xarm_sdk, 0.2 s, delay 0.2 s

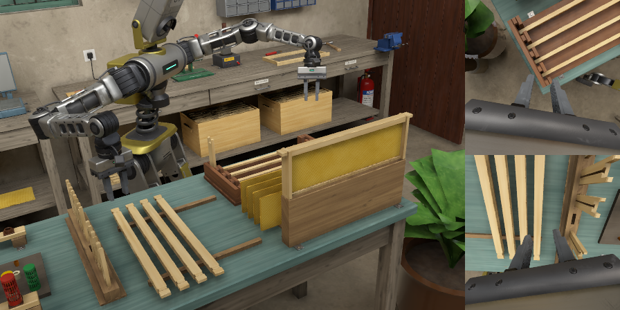R 225 -571 192, 0 1 -100, -40 -92 -1, 37. L 602 222 240, 6 -29 -96, -98 -17 0, 30. Base. Camera 965 -1463 801, -36 83 -42, 93 37 -6
right.set_servo_cartesian([224.7, -571.2, 191.5, -179.6, 0.1, -23.6])
right.set_gripper_position(283)
left.set_servo_cartesian([602.0, 221.9, 240.1, -179.8, -17.2, -80.0])
left.set_gripper_position(234)
base.move(0.0, 0.0, 0.0)

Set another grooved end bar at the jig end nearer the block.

right.set_servo_cartesian([201.2, -664.0, 187.2, -180.2, -0.1, -37.1])
left.set_servo_cartesian([602.0, 221.8, 239.9, -179.8, -17.2, -80.0])
